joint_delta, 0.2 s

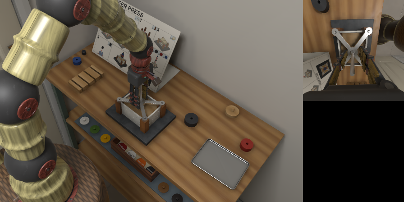R joints -8 6 39 100 1 35 -85, 510 70 119, 0 0 -100, -100 -4 0, 43. Torso joints 289. Base. Camera -51 -472 1081, 47 41 -78, 68 -73 3

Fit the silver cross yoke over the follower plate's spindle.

R499501500500499500501511
